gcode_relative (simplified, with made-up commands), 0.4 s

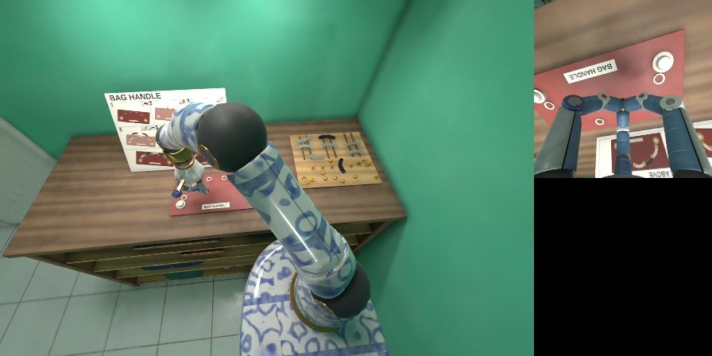R 430 346 65, 0 -1 -100, 71 70 -1, 2, tips 0 -9 132, 8 4 132, -8 5 131. Base. Head -6 56. Camera 11 144 711, 56 -6 -82, -10 -99 0

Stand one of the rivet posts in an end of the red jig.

G91 G1 X-3.9 Y58.1 Z-16.2 A0.0 B-0.2 C1.0 S0.0
M100 (middle) -0.7 -0.9 0.6
